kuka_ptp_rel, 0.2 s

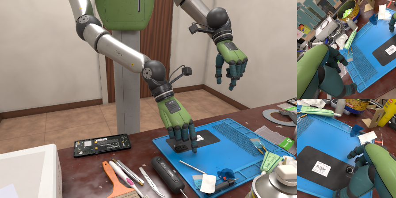R joints 56 -13 -75 33 43 -36 41, 640 180 21, -8 24 -97, 95 30 -1, 57, tips 15 -2 125, 15 96 125, 7 44 67, -10 42 59, -22 41 53. L joints 18 46 -20 113 25 -82 43, 528 333 157, 0 3 -100, -97 -24 0, 29, tips 15 -16 124, 15 -77 125, 6 -44 74, -10 -40 66, -22 -39 60. Camera 1145 19 382, -91 9 -41, 9 100 2

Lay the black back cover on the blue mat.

R: PTP_REL {A1 2.80, A2 3.19, A3 -5.38, A4 6.29, A5 2.50, A6 -2.02, A7 5.29}
R: GRIP(60.7)
R: SET_middle({middle_x 0.0, middle_y -0.1, middle_z 3.7})
R: SET_ring({ring_x 0.0, ring_y -0.3, ring_z 1.4})
R: SET_little({little_x -0.1, little_y -0.4, little_z 1.6})
